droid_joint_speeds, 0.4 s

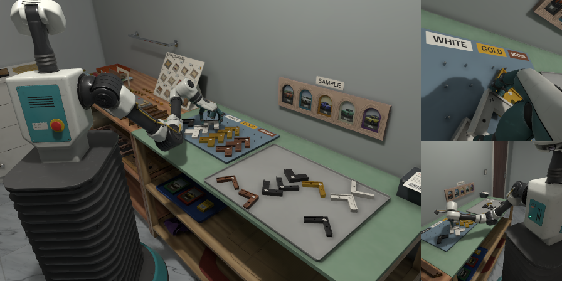R joints 25 31 92 -9 -105 76, 457 -521 61, 0 -2 -100, 4 -100 2, 69, tips 15 6 125, 24 90 126, 7 90 125, -10 43 56, -22 41 51. Torso joints 268. Base. Camera -1031 -596 754, 88 5 -47, 2 -100 -6

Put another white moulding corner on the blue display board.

[0.30, -0.22, -0.46, -0.28, 0.10, 0.10, 0.44, 0.000, 0.000, 0.000, 0.000, 0.000, 0.000, 0.000, 0.000, 0.000, 0.000, 0.000, 0.000, 0.000, 0.000, 0.000, 0.000, 0.000, 0.000, 0.000]
